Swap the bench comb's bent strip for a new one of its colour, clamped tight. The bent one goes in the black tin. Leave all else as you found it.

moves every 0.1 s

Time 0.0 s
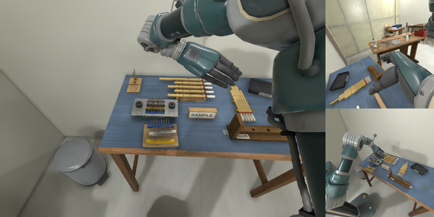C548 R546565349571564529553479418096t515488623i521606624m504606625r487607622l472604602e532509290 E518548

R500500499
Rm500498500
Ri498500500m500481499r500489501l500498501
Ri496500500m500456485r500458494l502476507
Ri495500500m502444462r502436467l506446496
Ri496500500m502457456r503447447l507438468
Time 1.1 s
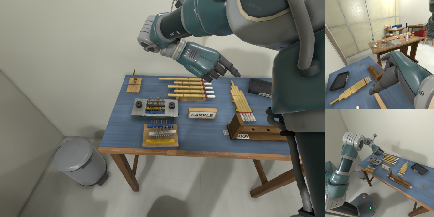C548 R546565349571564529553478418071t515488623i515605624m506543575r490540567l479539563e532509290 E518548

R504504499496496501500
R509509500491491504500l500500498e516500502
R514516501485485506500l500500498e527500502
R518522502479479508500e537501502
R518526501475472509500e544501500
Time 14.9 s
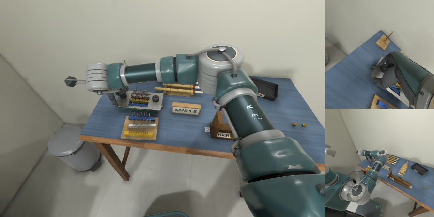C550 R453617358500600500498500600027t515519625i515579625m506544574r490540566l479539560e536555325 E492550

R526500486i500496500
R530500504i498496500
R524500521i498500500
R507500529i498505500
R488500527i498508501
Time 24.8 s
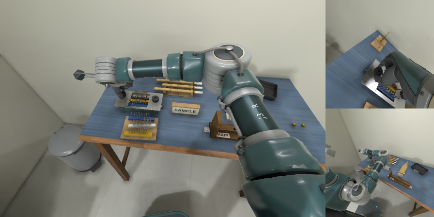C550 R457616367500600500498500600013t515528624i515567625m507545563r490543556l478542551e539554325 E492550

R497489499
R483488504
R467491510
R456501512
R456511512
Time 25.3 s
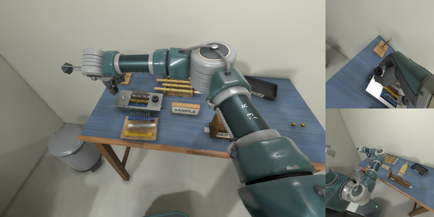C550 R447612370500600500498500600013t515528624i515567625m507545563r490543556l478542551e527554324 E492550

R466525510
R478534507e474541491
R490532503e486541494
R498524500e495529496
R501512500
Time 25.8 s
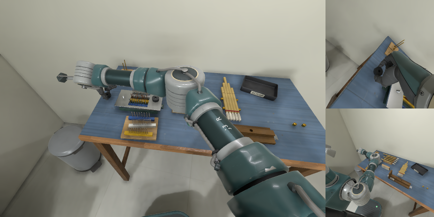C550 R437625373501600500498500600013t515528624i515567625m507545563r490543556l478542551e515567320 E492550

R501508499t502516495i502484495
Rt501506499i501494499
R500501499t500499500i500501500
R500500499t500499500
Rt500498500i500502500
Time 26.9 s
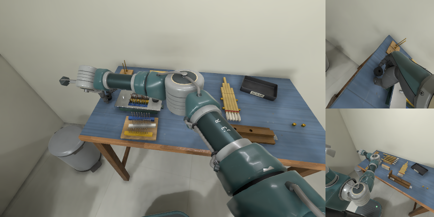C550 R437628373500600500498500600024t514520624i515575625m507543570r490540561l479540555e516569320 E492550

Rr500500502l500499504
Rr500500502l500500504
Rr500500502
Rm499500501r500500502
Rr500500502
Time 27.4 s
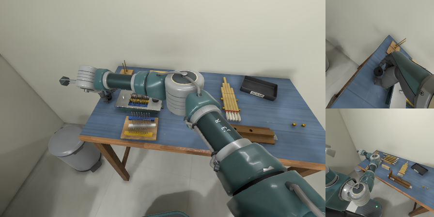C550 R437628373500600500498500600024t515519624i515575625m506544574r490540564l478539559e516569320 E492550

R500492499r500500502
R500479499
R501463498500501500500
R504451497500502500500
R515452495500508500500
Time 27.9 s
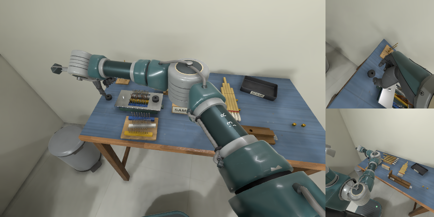C550 R438612373500600500501500600024t515519624i515575625m506543574r490540566l479539560e517562321 E492550

R533465492500517500500
R548481489500525500500
R556491488500529500500
R558497487499531500500
R558499487499531500500
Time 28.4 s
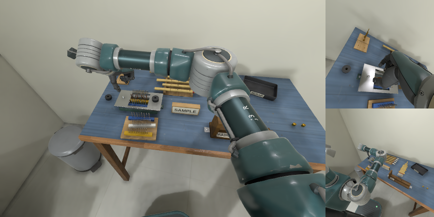C550 R463605368499600501545500590024t515519624i515575625m506543574r490540566l479539560e531556324 E492550

R558500486499531499500
R558500486499531499500
R556503487499532499500t500498500i500502500
R553509489499532499500
R540520491499526499500
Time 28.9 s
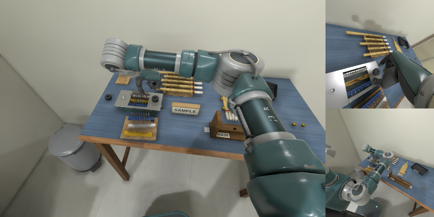C550 R490606362500600501584500554027t515518624i515576625m506544574r490540566l479539560e546558325 E492550

R522531495500515500500
R507534497500506500500
R501525499
R499512499
hold
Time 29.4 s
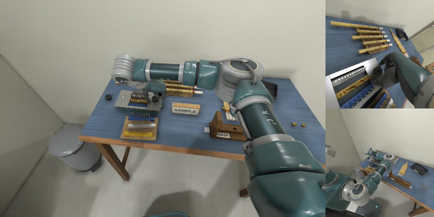C550 R494618361500600501589500547027t515518624i515576625m506544574r490540566l479539560e549563324 E492550

R499501499
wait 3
Rt500499500
Re489447501
Re485428498
hold
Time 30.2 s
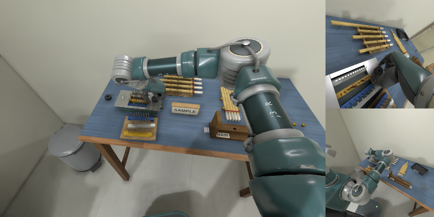C550 R493618361500600501588500547027t515518624i515577625m506544574r490540566l479539560e546547324 E492550

hold
R500500499499500500500
hold
hold
R500500500
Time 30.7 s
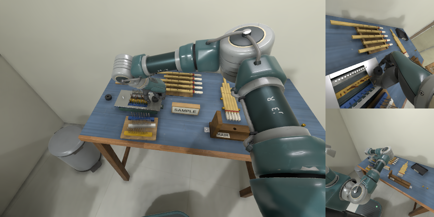C550 R494618361500600500588500547027t515517624i515577625m506544574r490540566l479539560e546545324 E492550

Rt500503500i500497500
Rt500505500i500495500
R500500500i500495500
Rt500505500i500495500
Rt500504500i500495500
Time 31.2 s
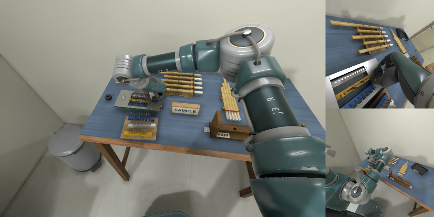C550 R494619362500600500588500547019t515523625i515571626m506543574r490540566l479539560e546545324 E492550

Rt500504500i500495500
Rt500504500i500495500
Rt500499500i500494500
Rt500501500i500498500
Rt501517495i502484495m500500499r500500499l500500499
Rt503533488i505471487m501500497r500500497l500500497
Rt505542481i507462480l501500497
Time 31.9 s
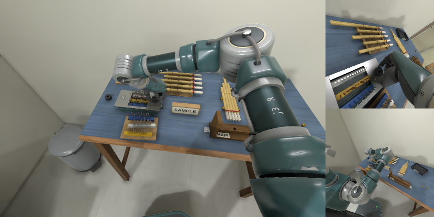C550 R494619362500600500588500547013t516526624i515565625m506543573r490540565l478539559e546545324 E492550

Rm500500497r500500497
Ri508463481m500500497r500500497l501501498
R499499499500498500500m500500497l501500498
R499499499500488500500t504540481m500500497r500500497l500500498
R500499499500477500500i508462480m500500497r500500497l500500498
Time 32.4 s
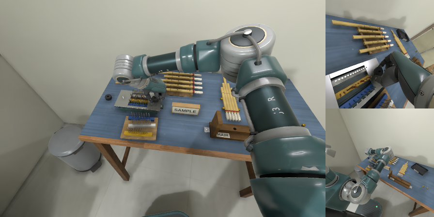C550 R494619362500600500586500552012t516527624i515565625m507544568r490540561l479540555e547544324 E492550

R500499499501466500500
R500499499501459499500m500500497r500501497l500501498
R500499499500455499500
R500499499500455500500
R500499499500455500500t503540481m500501498r499501499l500501499
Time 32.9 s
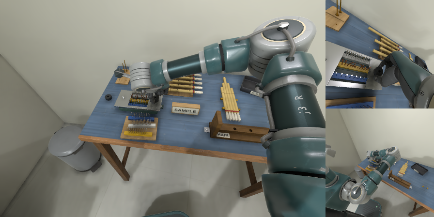C550 R494619362500600500533500594012t516527624i515565625m507544565r491541557l479541552e562541321 E492550

R500499499501458500500
R500499499501472500500
Rr500502499l500500499
hold
hold
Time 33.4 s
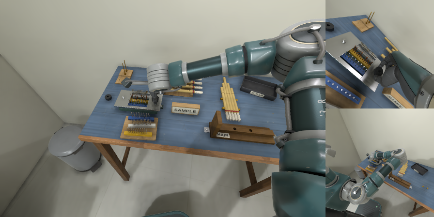C550 R494619362500600500493500600012t516527624i515565625m507545563r490543556l478541551e572541318 E492550

Rt501521493i504479493r499500500
Rt501500500i500499500r500499500l500500501
Rt500499500i500501500
Rt500499500i499501500
Rt500499500i500501500
Rt500498500i500502500
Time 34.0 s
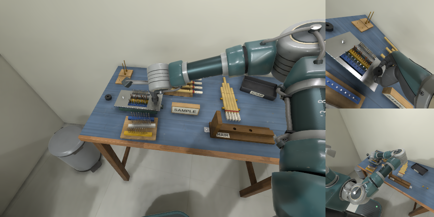C550 R494619362500600500494500600017t517524624i515568626m507545563r490542556l478541552e572541318 E492550

Rt499492500i500508500m500499504r500500503l500500501
Rm500500506r500499504l501498505
Rt499496500i500504500m500500506r500497505l501499503
Rm500500506r500499506l501497504
R498499497m500499505l501499503
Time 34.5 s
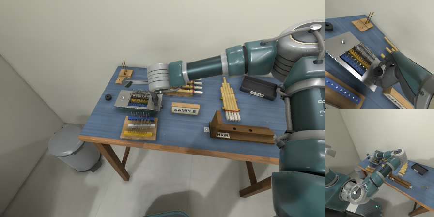C550 R494619362500600500494500600026t516518624i515575626m507544571r490540562l478539556e572541318 E492550

R498497495m500499504r500501503l501499503
R493497491t499501500r500500502
R484498485r500500502l500500502
R484500477
R495500471r500500501
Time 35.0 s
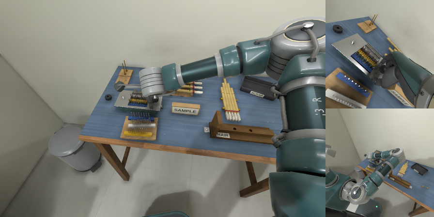C550 R489618355500600500493500600025t515519624i515576626m507543574r490541566l479539559e569540319 E492550

R513500475i500496499e514496494
R526499488
R529500505
R522500521
R505501528i498506501
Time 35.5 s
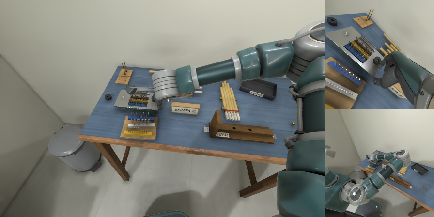C550 R499617355500600501493499600021t515519624i515567624m507543574r490540566l479539560e577539316 E492550

R486501526i498509502
R473500512i499508501
R470498495
R480498480i501501500
R497499471i501498500
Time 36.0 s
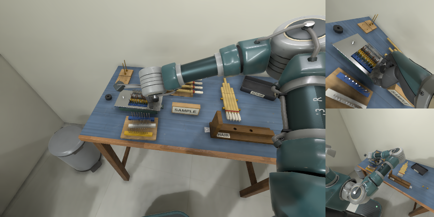C550 R489618355500600500493500600026t515519624i514578626m507543574r490540566l479539560e569539319 E492550

R514500476500500500500i501497500
R526500488i500496500e524497490
R529500505i498495499
R522500522
R505501529i498505500
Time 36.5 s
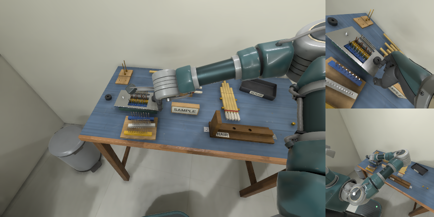C550 R499617355500600501493499600021t515519624i515568624m507543574r490540566l479539560e577539316 E492550

R486501527i498508501
R473500512i499507501
R470499494i500504501
R481499479
R497499472i501499500
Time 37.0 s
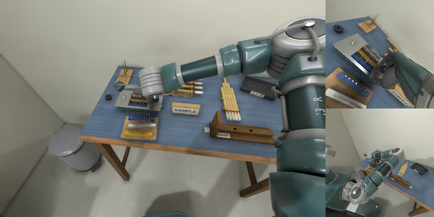C550 R490618355500600500493500600026t515519624i514579626m507543574r490540566l479539560e569539319 E492550

R514499476i501497500
R526500488i500495499
R529500505i498495499e523499490
R523501522i498501500e515499493
R505501529i498506501
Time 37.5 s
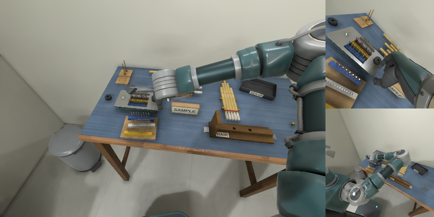C550 R499617355500600501493499600021t515519624i515568624m507543574r490540566l479539560e576539316 E492550

R486501527i498509501
R473500512i499507500
R471499494
R482499479i501500500
R497498472
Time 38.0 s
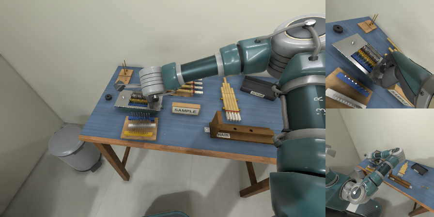C550 R490618355500600500493500600026t515519624i515578625m507543574r490540566l479539560e568539319 E492550

R513499476i501497500
R526500488i500495500
R529501505i498495500
R523501521
R506501529i498506501
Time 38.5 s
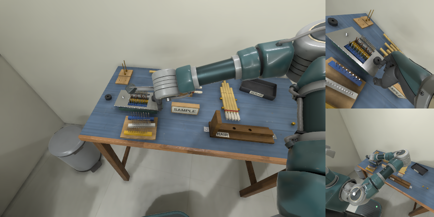C550 R499617355500600501493499600021t515519624i515567625m507543574r490540566l479539560e577539316 E492550

R487501527i498510501e484499507
R473500512i499508501
R470499493i500504500
R481499479i501500500
R498499472i501498500
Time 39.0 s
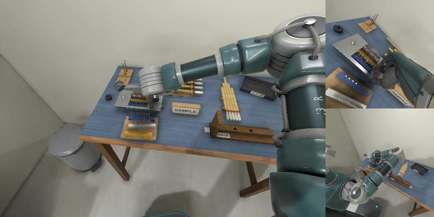C550 R489617355500600500493500600026t515519624i515577626m507543574r490540566l479539560e568538319 E492550

R514499476i500497500
R526500487i500495499
R529501505i498496499
R522501522
R505501529
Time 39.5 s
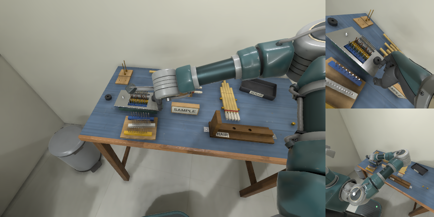C550 R499617355500600501493499600021t515519624i515567624m507543574r490540566l479539560e576539316 E492550

R486501526i498509501
R479500517i499508501
R485499506i500506500
Ri501502500
R501499499i501499500
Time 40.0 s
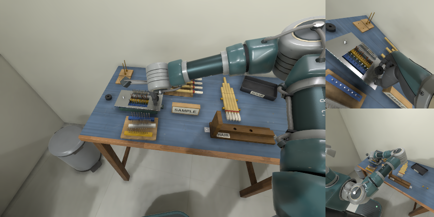C550 R494617360500600500493500600025t515519624i514577625m507543574r490540566l479539560e572539318 E492550

Ri501497500
hold
hold
R489499491e490497503
R482499482e486494504
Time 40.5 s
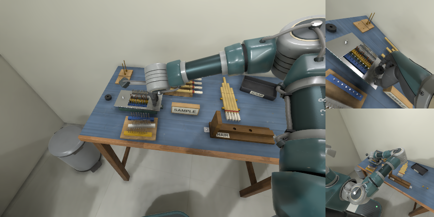C550 R491617359500600500494500600026t515519624i515577625m507543574r490540566l479539560e570539318 E492550

R488499473e492496502
R504500471
R520500480i500496500
R529500495i499495500
R527501513
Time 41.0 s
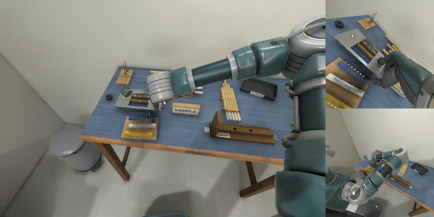C550 R497617351500600501493499600021t515519624i516568625m507543574r490540566l479539560e575538317 E492550

R515501526i497504500
R495501528i498507501
R478501521i498509501
R471500502
R474499485i500503500
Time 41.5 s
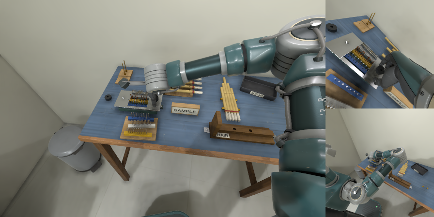C551 R491618358500600500493500600026t515520624i513578626m507543574r490540566l479539560e570539318 E492550

R489499474i501500500
R505499472i501497500
R521500482i501495500e521495491
R530500496i500494499e525498489
R527500514e521500491
